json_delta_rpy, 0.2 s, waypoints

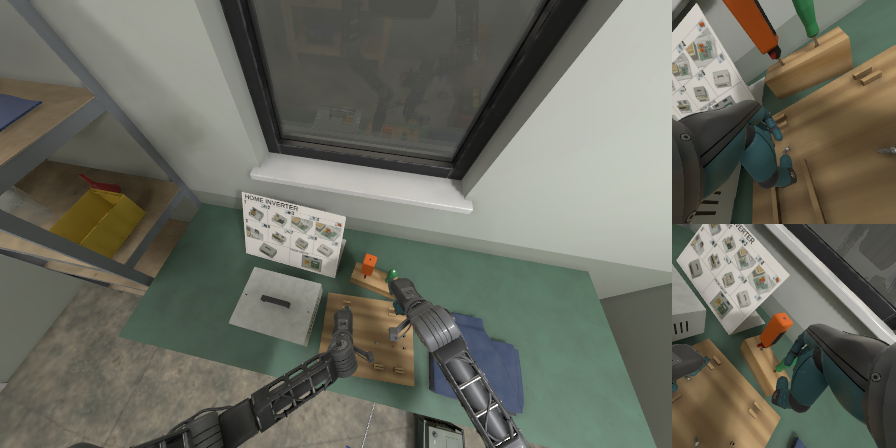R 418 -129 233, 0 0 -100, 94 34 0, 10, tips 18 29 106, 18 65 108, 6 44 74, -10 40 66. L 342 -1 36, 1 0 -100, -98 -17 0, 15, tips 17 -26 107, 17 -68 108, 6 -44 74, -10 -40 66. Base. Head 11 59. Camera 227 13 946, 51 10 -86, 20 -98 0

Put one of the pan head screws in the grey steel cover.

{"right": {"position": {"x": 0.2, "y": 0.3, "z": -0.2}, "thumb": {"thumb_x": 0.0, "thumb_y": -0.2, "thumb_z": 0.0}, "middle": {"middle_x": 0.0, "middle_y": 0.1, "middle_z": 0.0}, "ring": {"ring_x": 0.0, "ring_y": 0.0, "ring_z": 0.1}}, "left": {"position": {"x": 0.6, "y": 2.2, "z": -3.0}, "rotation": {"roll": 0.0, "pitch": 0.0, "yaw": 0.5}, "grip": 0.08, "thumb": {"thumb_x": 1.0, "thumb_y": -5.0, "thumb_z": 0.0}, "index": {"index_x": 1.0, "index_y": 5.0, "index_z": 0.0}, "middle": {"middle_x": 0.0, "middle_y": 0.0, "middle_z": 0.1}, "ring": {"ring_x": 0.0, "ring_y": 0.0, "ring_z": 0.1}}, "base": {"forward": 0.1, "left": 0.0, "turn_left": 0.0}, "head": {"pan": 0.1, "tilt": 0.0}}
